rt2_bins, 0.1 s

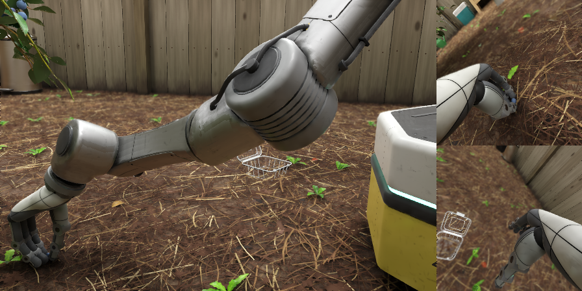R 621 -76 346, 0 0 -100, 100 0 0, 104, tips 9 -10 133, 25 112 135, 7 113 135, -11 113 131. L 459 723 17, -3 -3 -100, -64 -77 4, 3, tips 17 -39 134, 25 -64 135, 6 -52 135, -11 -54 132. Camera -268 798 407, 83 -49 -27, -51 -86 1

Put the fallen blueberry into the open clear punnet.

0 128 128 128 128 128 128 0 128 128 128 128 128 128 128 128 128 128 128 128 126 120 132 128 128 126 254 128 128 128 128 128 128 128 128 128 128 128 128
